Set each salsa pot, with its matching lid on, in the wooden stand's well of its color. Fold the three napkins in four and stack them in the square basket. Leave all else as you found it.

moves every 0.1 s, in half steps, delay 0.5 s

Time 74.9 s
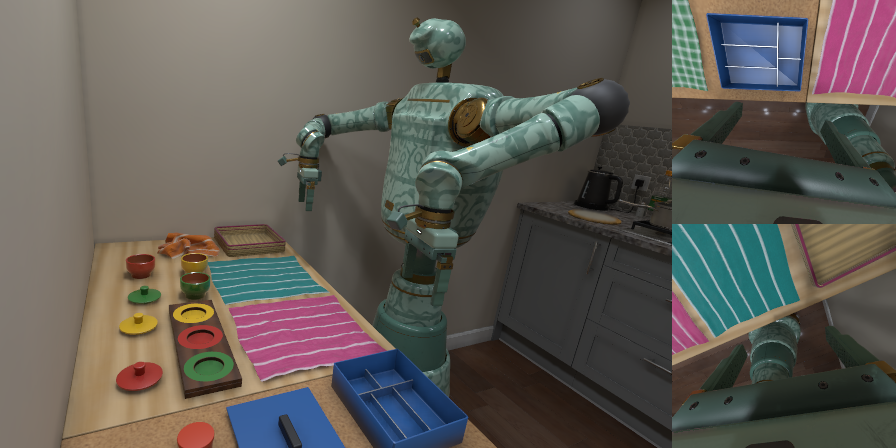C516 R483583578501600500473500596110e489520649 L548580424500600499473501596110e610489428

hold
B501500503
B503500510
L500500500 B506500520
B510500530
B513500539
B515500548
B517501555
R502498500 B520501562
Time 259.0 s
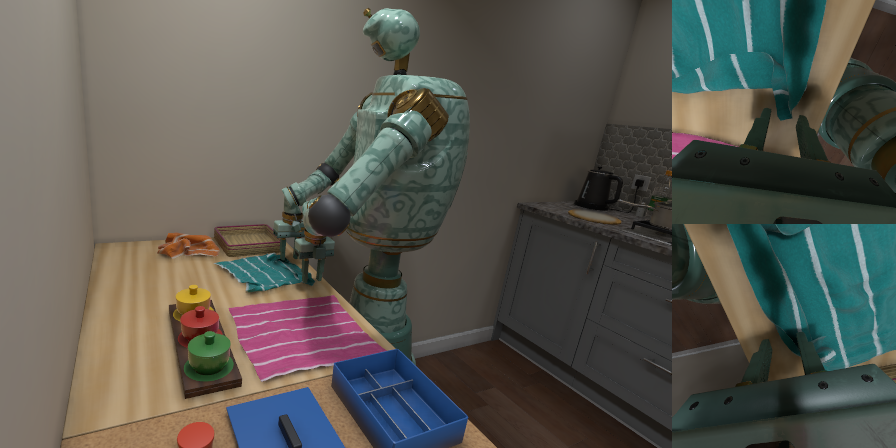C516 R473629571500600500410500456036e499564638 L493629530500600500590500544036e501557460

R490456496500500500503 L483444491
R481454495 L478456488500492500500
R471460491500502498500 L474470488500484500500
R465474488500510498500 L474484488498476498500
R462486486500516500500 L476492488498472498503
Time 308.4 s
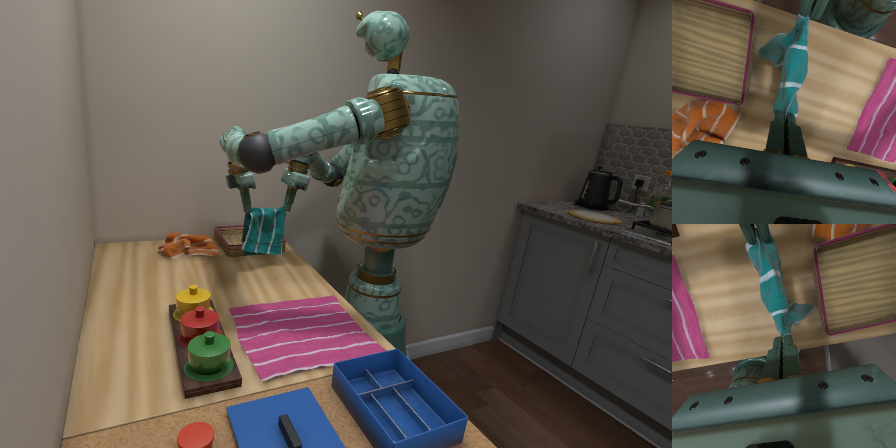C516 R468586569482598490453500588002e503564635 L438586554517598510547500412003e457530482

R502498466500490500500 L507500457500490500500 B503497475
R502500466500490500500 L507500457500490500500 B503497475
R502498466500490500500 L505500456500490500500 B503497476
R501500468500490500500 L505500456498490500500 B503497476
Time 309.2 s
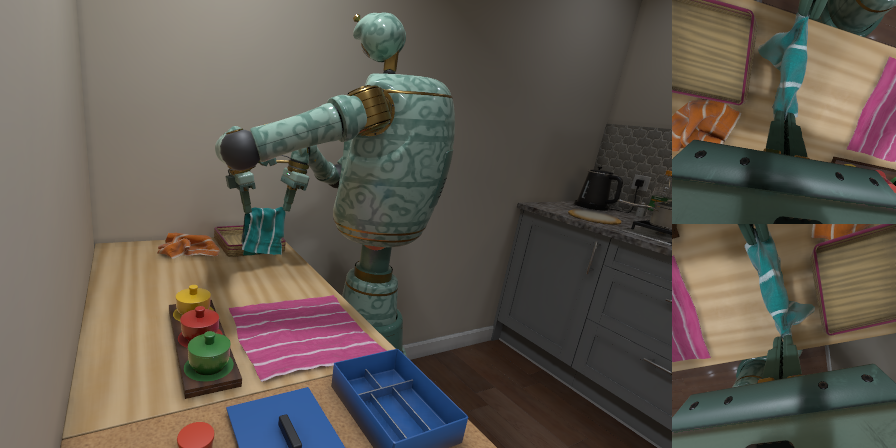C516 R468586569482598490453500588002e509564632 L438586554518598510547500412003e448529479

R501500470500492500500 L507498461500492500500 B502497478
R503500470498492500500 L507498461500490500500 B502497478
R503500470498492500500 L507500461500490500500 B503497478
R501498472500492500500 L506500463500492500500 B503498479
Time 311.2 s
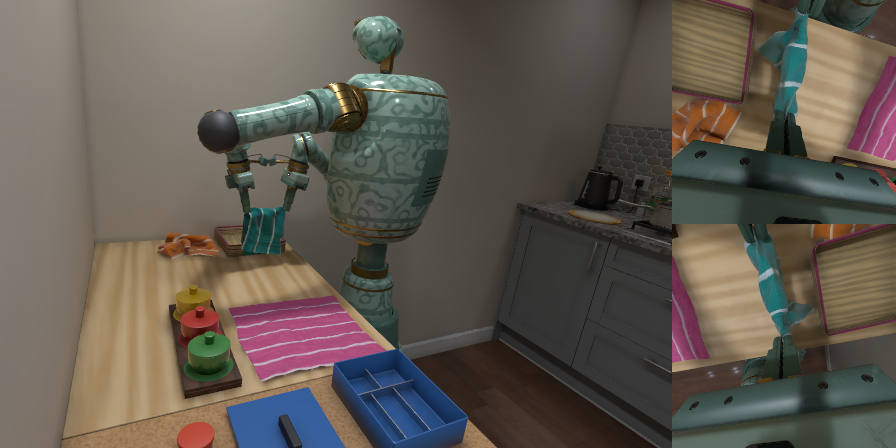C516 R467586569482598490454500589002e519562626 L438586554518598510547500412003e436520478

L501500494 B500499497
R500498498 L501498496500498500500 B500500498
hold
hold
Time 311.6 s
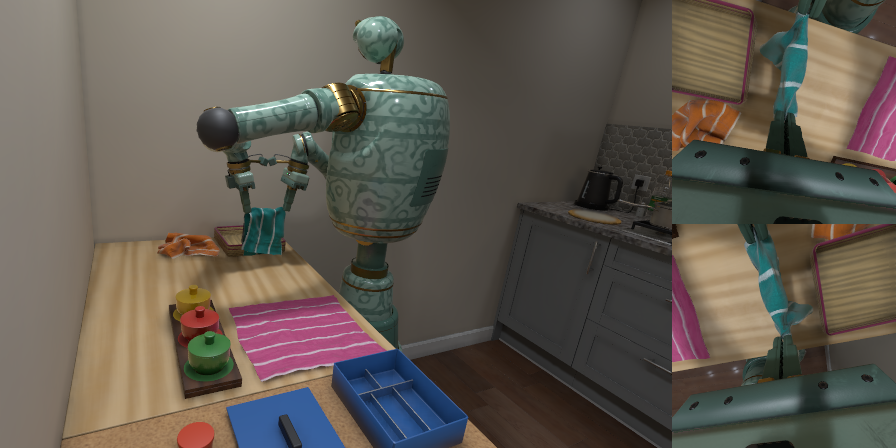C516 R467586569482598490453500588002e520562625 L438586554518598510547500412003e435518478

hold
hold
hold
hold
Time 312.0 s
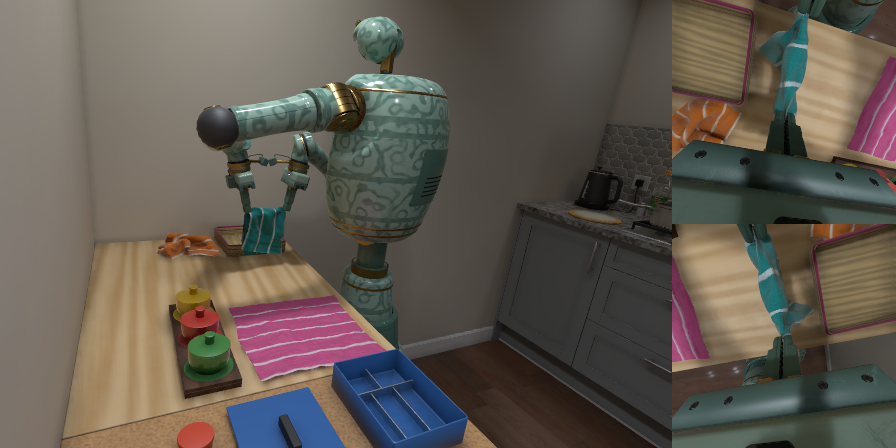C516 R468586570482598490454500589002e521562625 L438586554518598510547500412003e435518478

hold
hold
hold
hold
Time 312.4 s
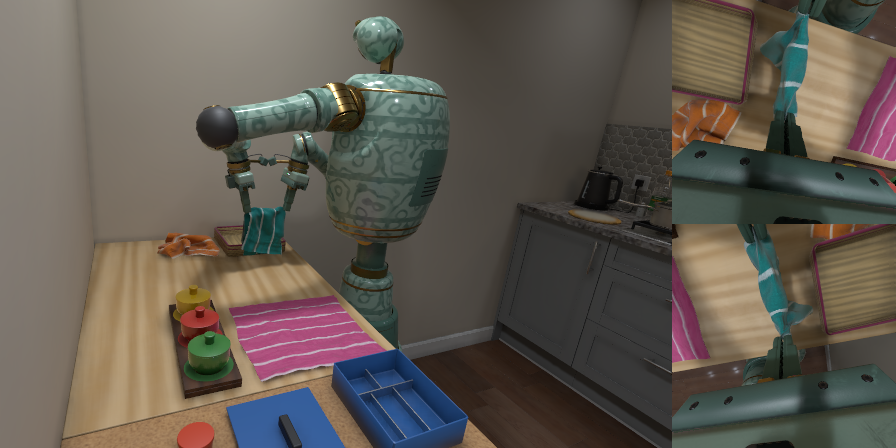C516 R467586569482598490454500589002e520562625 L438586554518598510547500412003e435518478

hold
R500508502 L500508502
R499518504 L501518504
R501528508500498500500 L501528506
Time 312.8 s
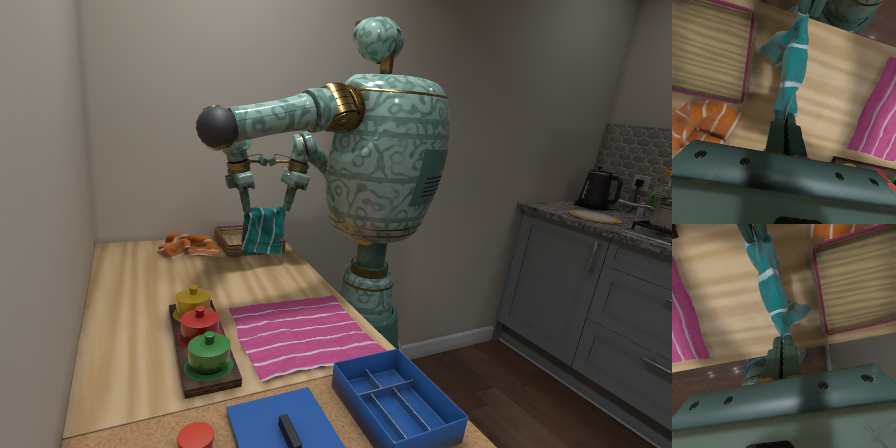C516 R467586569482598490454500589002e520562625 L438586554518598510547500412003e435518478

R500534510 L501532508
R498534512 L498534510
R496530513 L496532512
R492520521500498500500 L490520521
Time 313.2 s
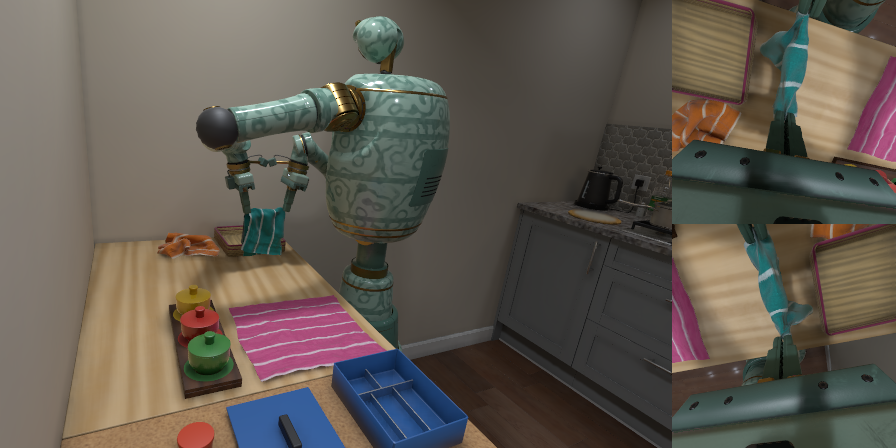C516 R467587570482598490454500589002e521562625 L438587554518598510547500412003e435518479

R487508530 L487508530
R484502536 L484502536
R484502536 L484502536
R482502534 L484502534
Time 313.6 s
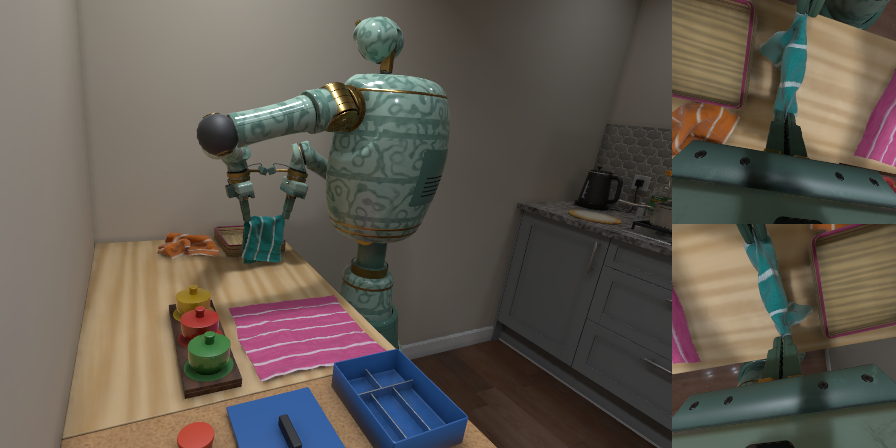C516 R467594572482598490453500588002e523564627 L438595556518598510547500412003e435522481

R482504534 L485502532
R484506534 L484504534502498500500
R484506536502502502500 L484506536
R484510534504502503500 L484510534504500501500
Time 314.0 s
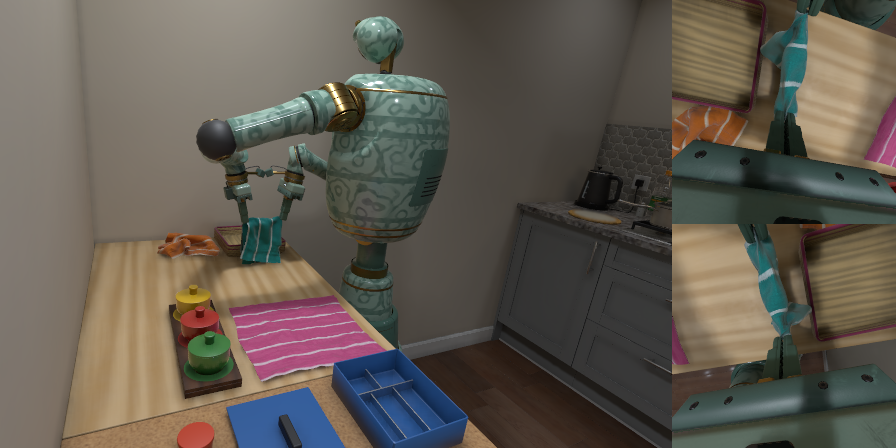C516 R464597578482598490452500588002e524564631 L434597563518598510547500412003e433526487

R484514534506500503500 L485514532506500503500
R485514532506500503500 L485516532
R485514532 L485514532504500503500
R484514534504500503500 L484514534506500503500
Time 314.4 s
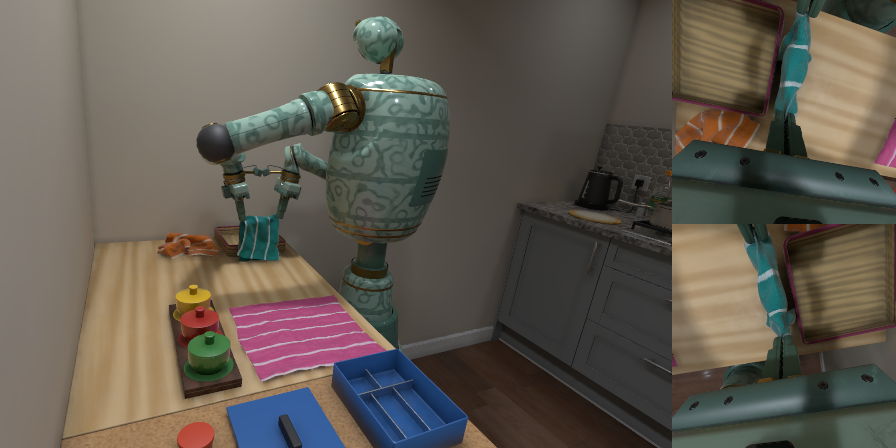C516 R461598585482598490452500588002e524563635 L431598569518598510548500412003e430528494

R484514534506500503500 L485514532506498503500
R485514532506502503500 L485514532505498505500
R485516532506502503500 L485514532505500505500
R485516532506500503500 L485516532506500503500
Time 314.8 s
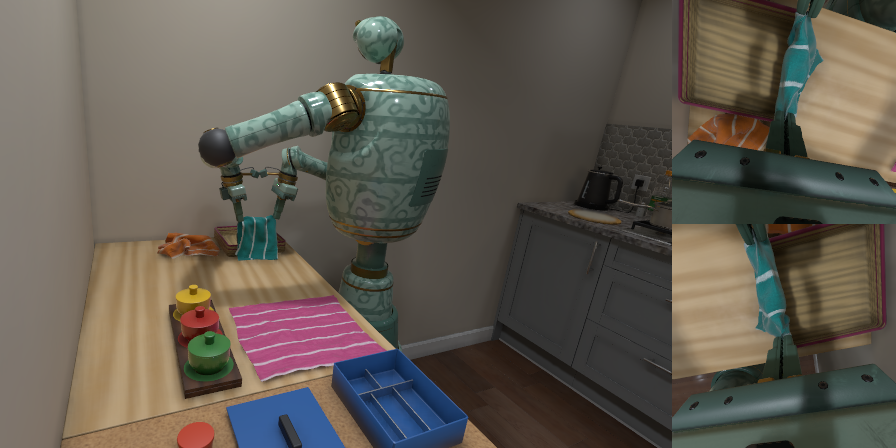C516 R456601593480598494453496588002e524562639 L427601577517598513548503412003e430531500

R485516532506500503500 L485516532506500503500
R485516532505502505500 L485518532508498503500
R487520530507502505500 L485520530507498505500
R487522528507500505500 L487522528507498505500
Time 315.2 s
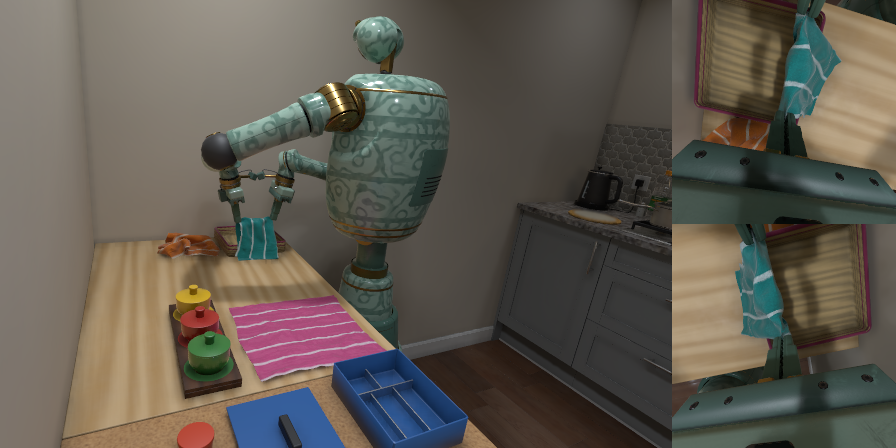C516 R453604600478598497454492588002e525561641 L424604584515598517548508413003e429535506

R485522530507500505500 L485522528507498505500
R485522530508500503500 L485522530509500506500
R487522528508502503500 L487522530509500506500
R487522528507502505500 L485522528508498503500
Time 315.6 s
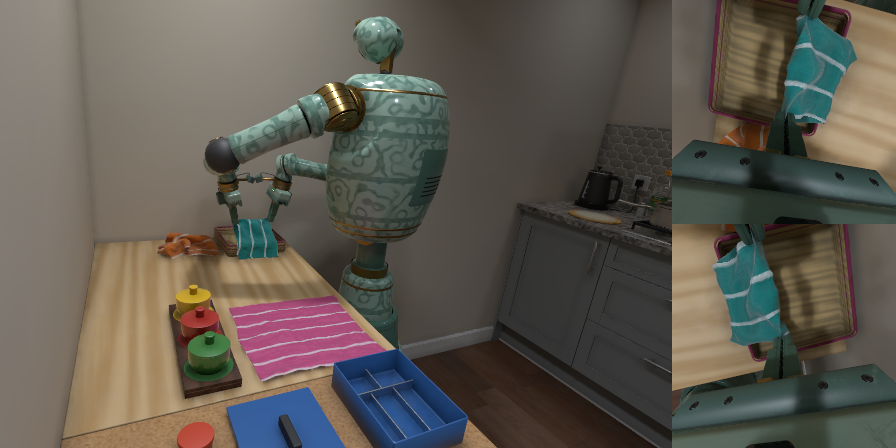C516 R449608607476597501455487588002e525561643 L420608592513597521548513413003e430538511

R487520528509500506500 L487520528508498503500
R487522528509500506500 L487524528509498506500
R488526524507502505500 L488526524509498506500
R488526524507502505500 L488526524507498505500
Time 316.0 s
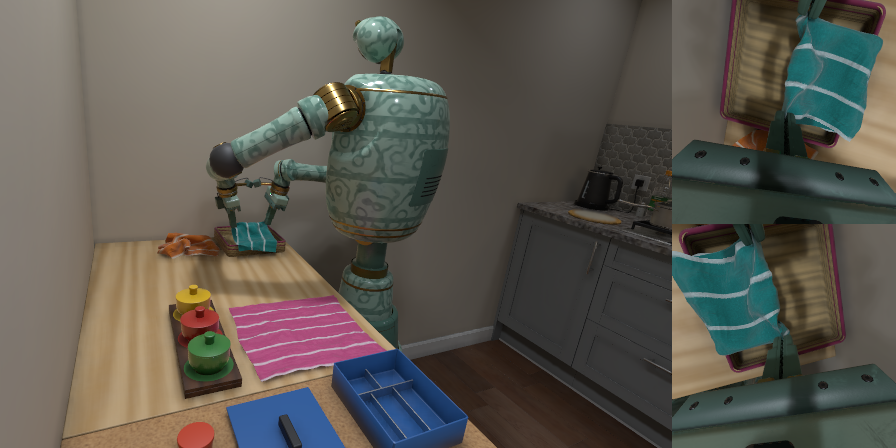C516 R446614614473596507455481587002e525560645 L417614598509596527548519414003e432541516

R488526524508500503500 L488526524507500505500
R490526521506500503500 L490528521507500505500
R493526515504500503500 L493526515
R496520510504500503500 L497520508
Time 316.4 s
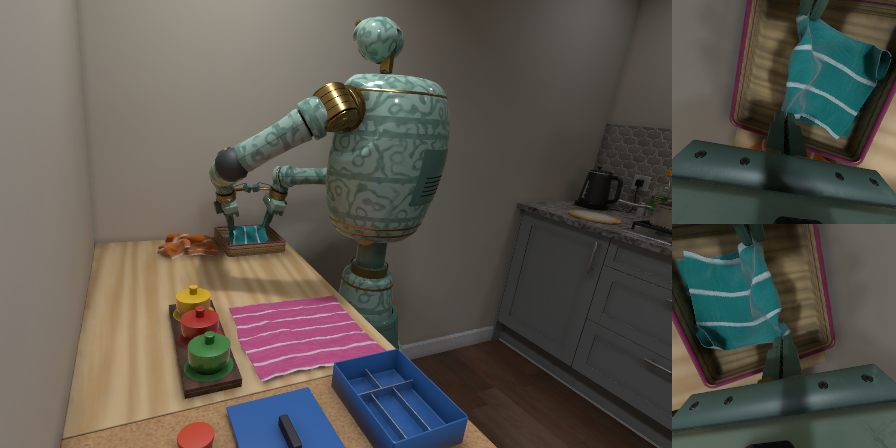C516 R443619620470594513457474586002e524560645 L414619604506594532548526416003e434545521

R499512506 L497514506502498500500
R500506502
hold
hold
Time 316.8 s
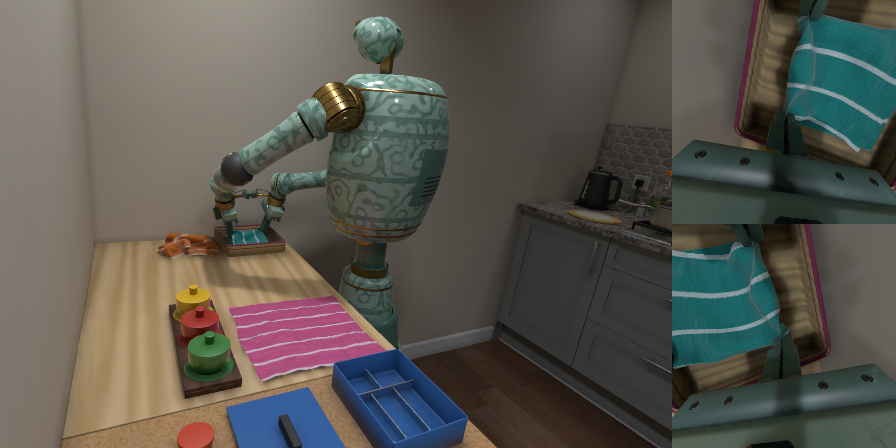C516 R441625625468593518458469585002e523559644 L411625609503593537548531418003e436548526

hold
R500502502 L500502502502500502500
R497504504502502500500 L499506506
R496506501502502502500 L499508506502502502500
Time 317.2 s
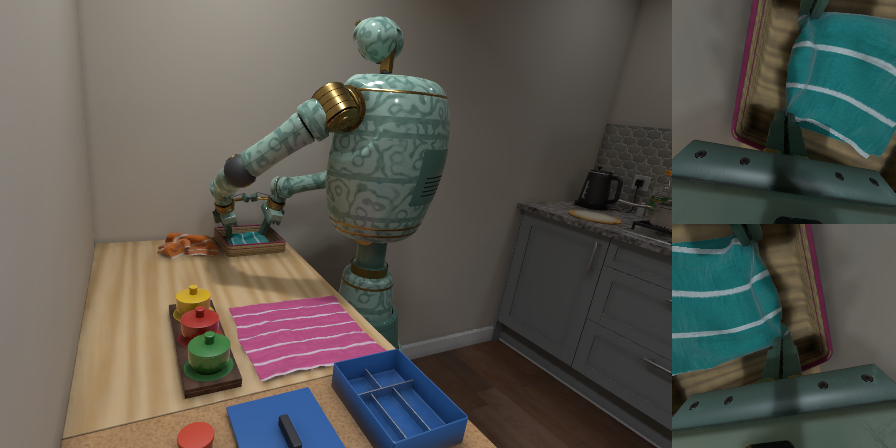C516 R440628626467592519458468585002e523559644 L411628610503592538548532418003e438550529

R498506502502500502500 L499506504504502503500
R500504502 L500504502
hold
hold
hold
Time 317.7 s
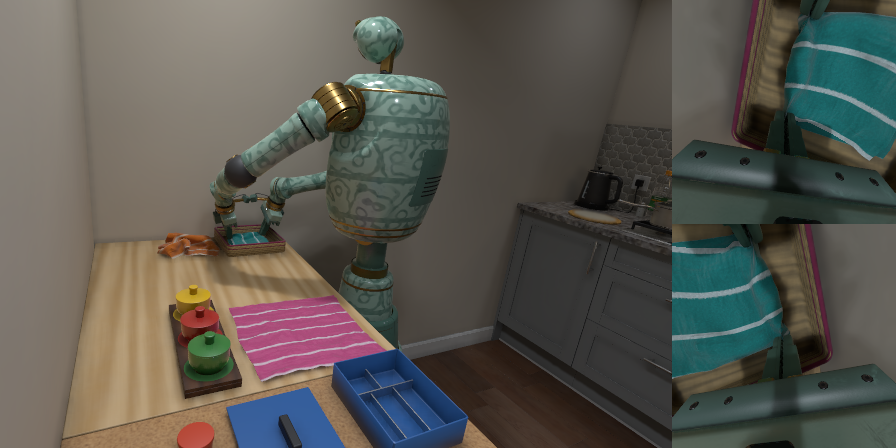C516 R440628626467592520459467585002e523559643 L411629611502592539548533419003e438550529

R499498506500500500507 L499500504500498500506
R496498510502500500518 L497500508500498500516
R494500511 L496498510
R494500511502502500504 L496500512502500500505
R496500510 L496500510
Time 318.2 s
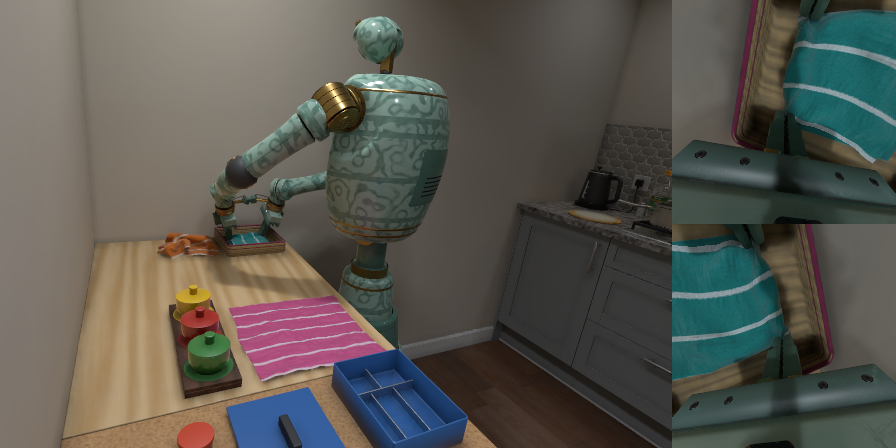C516 R439629627466592520459466585002e522559643 L410629611501592540547535419003e439551530

R499500506 L497500506
R499500504
hold
hold
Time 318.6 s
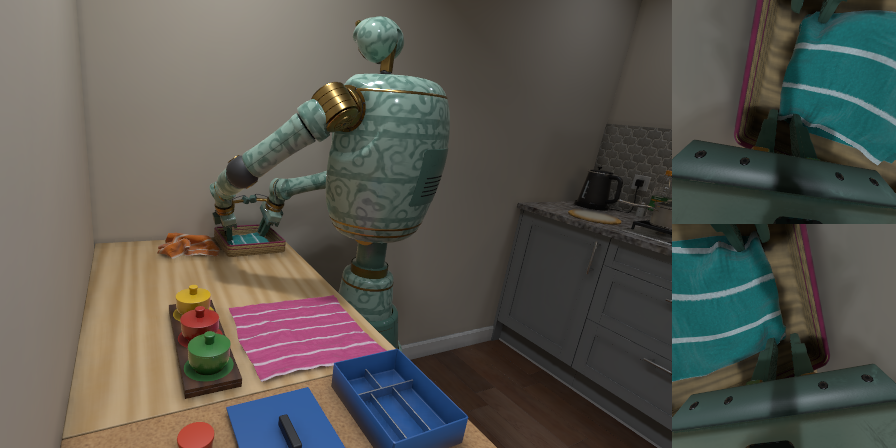C516 R438629628466592521459465584020e522559643 L410629613501592540548535419019e439551531

hold
R502488498 L500490500
R502476498502498502500 L500478498
R504466499 L500466498
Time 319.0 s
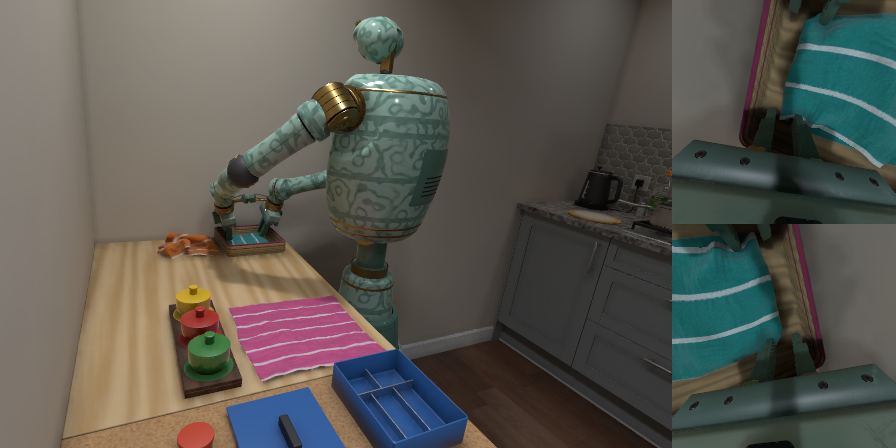C516 R438629630466591522459465584024e521558643 L409629614501591541548535419024e439551533

R505460497500500500503 L501460494500500498503
R508458491496500497500 L504458490496500497500
R511460486494500497503 L505460483494500497500
R513462480493498495500 L508462477491502494500
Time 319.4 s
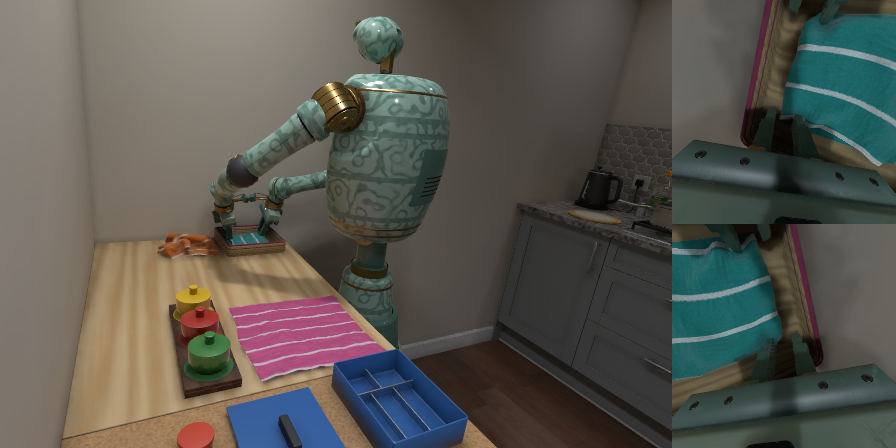C516 R438628630466591522459465584024e522558643 L409629614501591541548535419024e439550532

R514464476489498494503 L511462473489502494505
R514464474489498494500 L511462473489502494500
R516466474489500494500e499496506 L512464474489502492503
R516466476489500494500 L512468474489502492500
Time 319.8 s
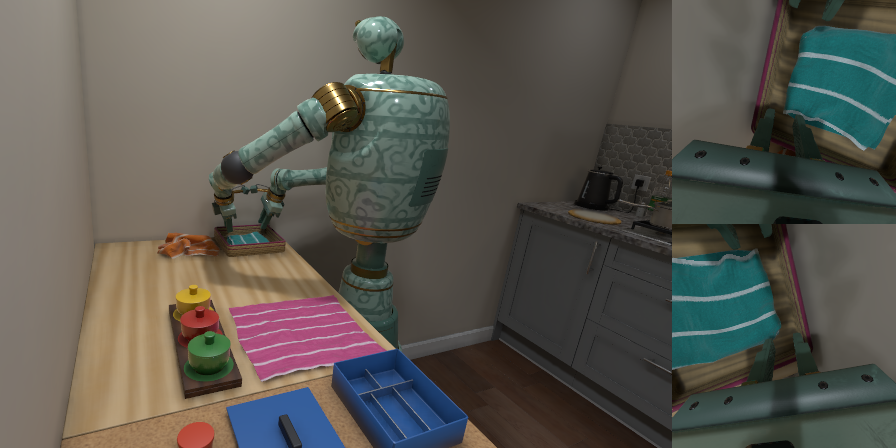C516 R439620629465592521459465584027e523558646 L409621613502592540548534419027e436547528

R514470478491498494504 L510470477489502494500
R509478483493498495500 L509476483492502497500
R506486489495500495500 L504484488494502497500
R503492494 L503492492
